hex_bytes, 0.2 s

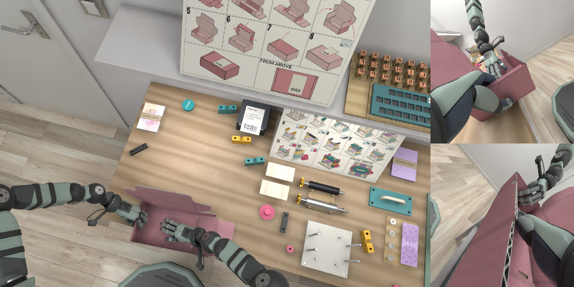R -140 1219 87, -10 99 5, -92 -11 38, 25, tips 47 87 63, 22 121 81, 4 129 86, -15 121 82. L -302 1173 125, 16 92 -36, -97 22 12, 11, tips 15 -27 104, 23 -51 105, 4 -51 105, -11 -51 102. Base. Camera 1980, -1 94 35, 100 1 0

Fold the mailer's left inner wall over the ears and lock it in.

80480E773800800800E9A8008008008008008008008008008008008008018007F07EE6C4845A257F88538057DB7887F680077380580B7A9800800800800
